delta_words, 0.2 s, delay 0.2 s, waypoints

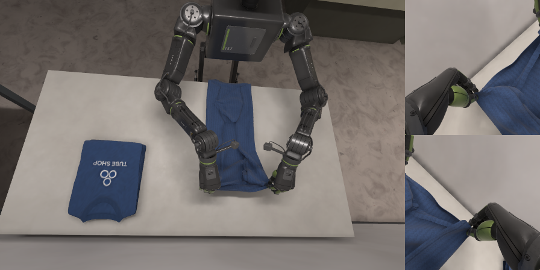R 114 783 45, 3 99 -16, 19 -17 -97, 0, tips 14 38 126, 22 53 126, 3 53 127, -13 47 122, -28 49 109. L 364 787 45, -2 99 -15, 17 15 97, 0, tips 14 -39 125, 21 -53 126, 4 -53 126, -13 -47 122, -27 -49 110. Base. Camera 1740, 9 95 31, 100 -10 0

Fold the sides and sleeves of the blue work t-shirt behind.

R down 40 near 20 tipnear 3 tipright 1t502521492i498489496m502492497r500500500l500500500 L left 10 down 40 near 20 tipaway 2t502483493i499510496m501505498r500500500l500500500 B500500500
